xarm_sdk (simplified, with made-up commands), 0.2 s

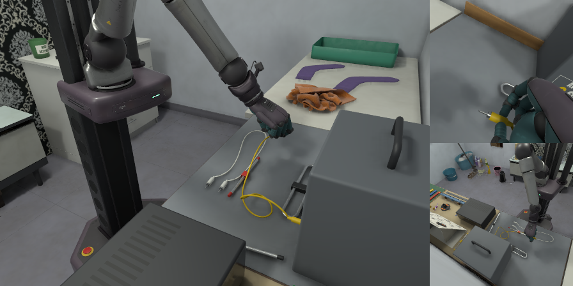R 493 258 77, -5 23 -97, 98 20 -1, 1, tips 18 35 105, 19 57 107, 6 45 63, -10 43 56, -22 42 51. Base. Camera 899 -424 522, -59 62 -52, 73 69 -2
arm.set_servo_cartesian([493.2, 258.3, 76.8, -179.6, -13.6, 101.3])
arm.set_gripper_position(9)
arm.move_thumb(17.7, 35.3, 105.4)
arm.move_index(18.7, 57.4, 107.4)
arm.move_middle(6.4, 45.2, 62.6)
arm.move_ring(-10.0, 43.2, 55.8)
arm.move_little(-21.9, 42.1, 50.9)
base.move(0.0, 0.0, 0.0)

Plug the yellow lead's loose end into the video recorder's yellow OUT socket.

arm.set_servo_cartesian([511.0, 186.0, 99.0, -178.4, -13.7, 91.0])
arm.set_gripper_position(0)
arm.move_thumb(18.0, 39.2, 103.5)
arm.move_index(19.4, 53.3, 105.4)
arm.move_middle(6.4, 44.5, 62.8)
arm.move_ring(-10.2, 43.5, 55.7)
arm.move_little(-21.4, 41.9, 51.3)
base.move(-0.1, 0.0, 0.0)
